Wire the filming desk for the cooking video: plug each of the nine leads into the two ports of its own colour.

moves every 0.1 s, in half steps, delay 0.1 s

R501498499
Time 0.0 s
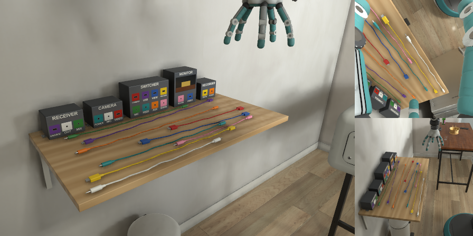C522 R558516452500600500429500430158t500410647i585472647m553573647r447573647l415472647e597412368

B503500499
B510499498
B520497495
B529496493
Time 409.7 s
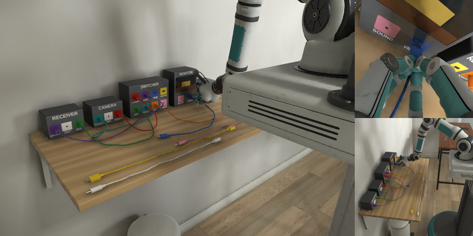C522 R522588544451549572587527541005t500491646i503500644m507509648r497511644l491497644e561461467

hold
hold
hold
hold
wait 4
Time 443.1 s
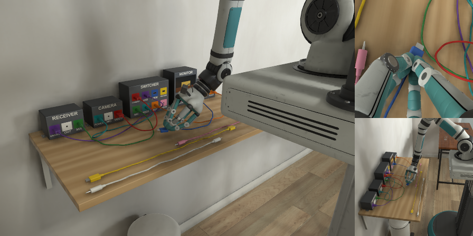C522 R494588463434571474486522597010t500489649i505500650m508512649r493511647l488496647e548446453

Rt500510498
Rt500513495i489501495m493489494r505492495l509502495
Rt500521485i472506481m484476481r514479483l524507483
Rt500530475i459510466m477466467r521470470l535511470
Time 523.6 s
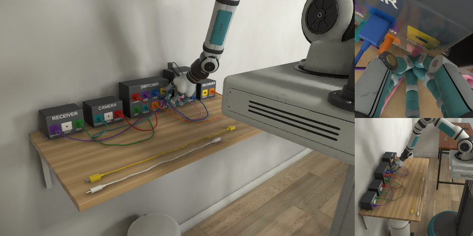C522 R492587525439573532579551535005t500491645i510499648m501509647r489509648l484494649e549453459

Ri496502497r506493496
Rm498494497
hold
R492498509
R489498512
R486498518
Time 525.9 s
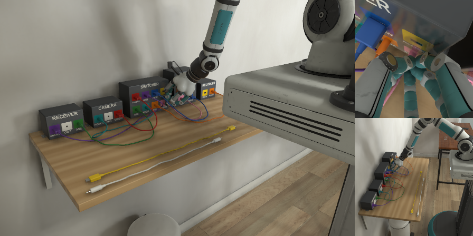C522 R492586526439573531579551535005t500492645i511500647m499506646r485509649l480494650e549454459

R485502522
R486502520r511493495
R494500511
R499500501m499498498
R500500500t500499500i500501499m501500499r507494496l511503495
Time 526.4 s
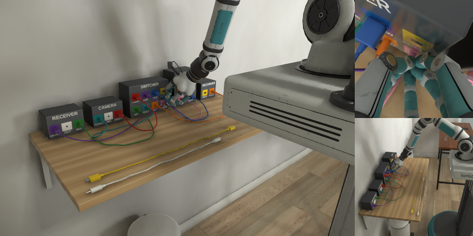C522 R492586526439573531579551535005t500492645i511500647m499506646r486509649l481494650e550453459

Rt500494501i506499500m504504500r503500497l505502496
Rt500491501i510497500m506507501r500503498l502501497
Rr500504498
hold
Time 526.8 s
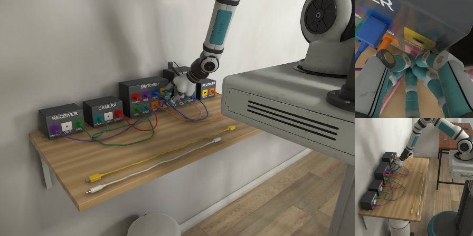C522 R492587526439573532579551535009t500487646i513500646m502508645r488510647l482494648e550453459

R500496503i510496503m503503500r500503500
R501494501t500496500i513493504m505504500r498505500l499501498
R504492502t500495500i515492504m506505500l497500498
R509488498i515490505
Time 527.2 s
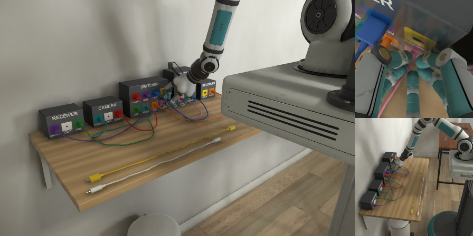C522 R492587526439572533579551535018t500482646i514499644m507514646r488514646l482494647e550453459

R513482494t500499500i514490505m502502500r500501500
R519474491i512492505m501500501l499500501
R523470487497502500500l500500501
R531466478495506497500i503498502
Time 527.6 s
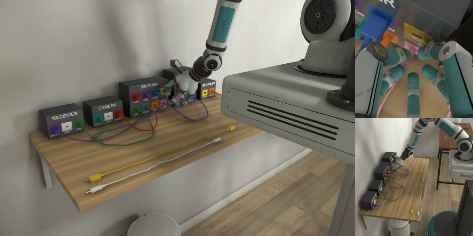C522 R495583525439572533579551535026t500479646i524490647m511518646r487517646l479493646e552449457

R537464470490512495500i495504499m501500500
R538470464486522494500i493505498
R536480460482530489500
R532486455481534488500i495502498
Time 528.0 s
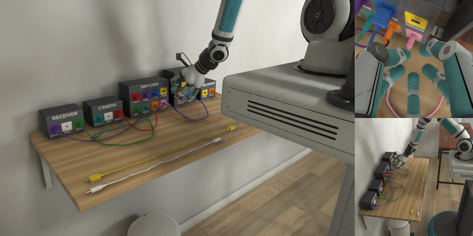C522 R502577519445576534583550523026t500479646i525491648m512517647r487517646l479493646e555440451

R531490454481536488500i497501499
R534494454481538485500
R534496454482540486500r501500501
R531498454485540489500
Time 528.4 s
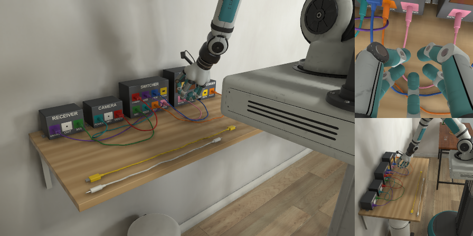C522 R510575510462586535590543493026t500479646i520493647m512517647r487517646l480493646e554432443

R528500456486538491500
R522500470491526492500
R511500485496512496500
hold
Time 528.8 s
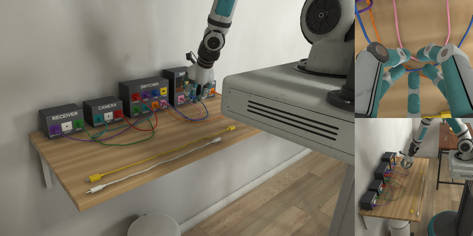C522 R516575502478591535587535466026t500479646i520493647m512517647r488517647l480493646e553428437

hold
hold
R504498496498502504500
R508498491497508505500
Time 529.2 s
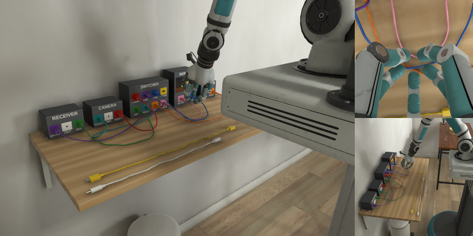C522 R516575501479591534587534464026t500479646i520493647m512517647r488517647l480493646e553428437

R512500484496514498500
R515502478494518487500
R519504470494526481500
R523506463494534481500
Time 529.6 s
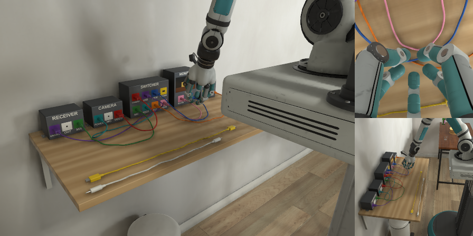C522 R519575497487593533583529453026t500479646i520493647m512517647r488517647l480493646e552427435

R528506462495536483500
R529508461498534483500
R531510459501534480500
R531512457506536479500
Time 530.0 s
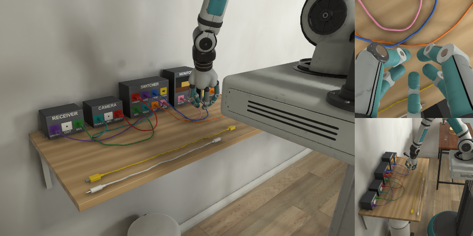C522 R525577489508594532571517432026t500479646i520493647m512517647r488517647l480493646e548427432

R531514457510536478500
R532516458514532477500
R532516461517528477500
R531518462520524477500
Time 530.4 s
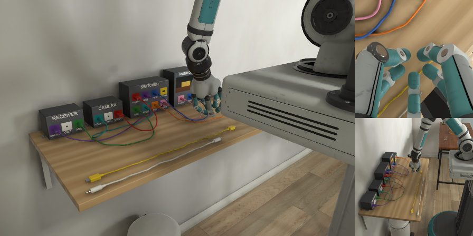C522 R533580480531588535555513417026t500479646i520493647m512517647r488517647l480493646e541430431

R532522464521520479500
R532524466522518480500
R527522476519514483500
R521520484513508488500
